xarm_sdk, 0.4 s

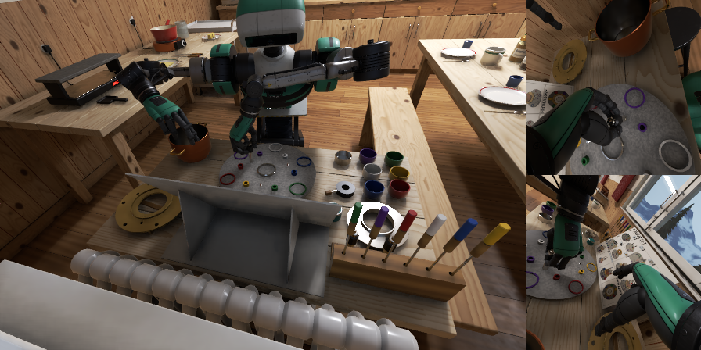R 546 -250 886, 14 21 -97, 55 79 26, 96, tips 15 -12 123, 23 106 124, 6 106 125, -10 40 67, -21 39 60. L 451 -73 780, -11 30 -95, -32 89 32, 18, tips 14 -31 124, 24 -64 125, 5 -63 124, -10 -41 58, -22 -41 52. Base. Camera 1123 77 1261, -73 -12 -67, -10 99 -7
right.set_servo_cartesian([545.6, -250.0, 885.7, 165.1, -0.2, 145.1])
right.set_gripper_position(850)
right.move_thumb(15.1, -12.3, 123.0)
right.move_index(23.3, 105.6, 124.3)
right.move_middle(6.2, 106.3, 125.3)
right.move_ring(-10.0, 40.2, 66.5)
right.move_little(-21.0, 38.7, 59.9)
left.set_servo_cartesian([451.1, -73.3, 779.9, 161.6, -0.2, -160.4])
left.set_gripper_position(158)
left.move_thumb(14.5, -30.6, 123.8)
left.move_index(23.6, -63.9, 124.6)
left.move_middle(4.9, -63.0, 124.1)
left.move_ring(-9.6, -40.7, 57.6)
left.move_little(-21.5, -40.8, 52.1)
base.move(0.0, 0.0, 0.0)

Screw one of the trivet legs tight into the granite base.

right.set_servo_cartesian([545.5, -250.4, 886.0, 165.1, -0.2, 145.2])
right.move_thumb(14.9, -12.0, 123.1)
right.move_index(23.1, 105.6, 124.3)
right.move_middle(5.9, 106.3, 125.3)
right.move_ring(-10.1, 40.4, 66.4)
right.move_little(-20.7, 38.6, 60.0)
left.set_servo_cartesian([449.4, -74.8, 780.8, 161.8, -0.3, -213.3])
left.set_gripper_position(25)
left.move_thumb(19.3, -67.3, 106.9)
left.move_index(21.4, -45.4, 118.8)
left.move_middle(5.8, -46.3, 117.4)
left.move_ring(-9.8, -43.2, 55.6)
left.move_little(-21.5, -41.8, 51.1)
base.move(0.1, 0.0, 0.0)
